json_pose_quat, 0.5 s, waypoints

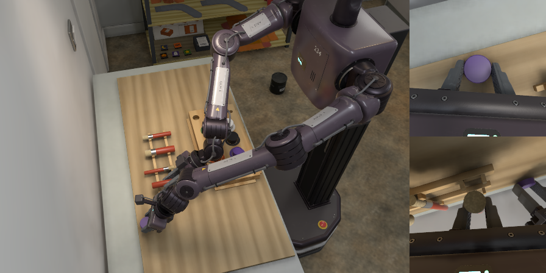R 661 96 56, 82 4 -57, 10 97 21, 21. L 762 212 36, 46 -21 -86, -42 -91 0, 44. Base. Camera 758 803 1204, -20 -59 -78, -95 31 0
{"right": {"position": [0.661, 0.096, 0.056], "rotation": [0.456, 0.091, 0.882, 0.071], "gripper": 0.021}, "left": {"position": [0.762, 0.212, 0.036], "rotation": [0.057, 0.943, -0.209, 0.254], "gripper": 0.044}, "base": [0.000, 0.000, 0.000]}

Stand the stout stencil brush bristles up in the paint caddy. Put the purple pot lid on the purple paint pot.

{"right": {"position": [0.563, 0.003, 0.103], "rotation": [0.221, 0.227, 0.948, 0.019], "gripper": 0.000}, "left": {"position": [0.645, 0.162, 0.075], "rotation": [0.103, 0.890, -0.375, 0.237], "gripper": 0.035}}
